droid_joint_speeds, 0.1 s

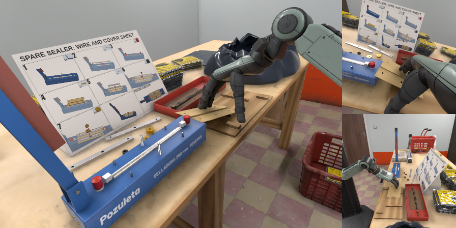R joints -50 3 116 20 -84 6, 305 438 64, -31 17 -94, 56 82 -3, 115, tips 19 -13 147, 28 123 150, 5 126 150, -17 126 146. Torso joints 632. Base. Camera -239 406 352, 83 28 -48, 27 -96 -9

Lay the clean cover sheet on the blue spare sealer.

[0.03, 0.27, -0.16, 0.02, -0.12, 0.01, 0.00, 0.000, 0.000, 0.000, 0.000, 0.000, 0.000, 0.000, 0.000, 0.000, 0.000, 0.000, 0.000, 0.000, 0.000, 0.000, 0.00]
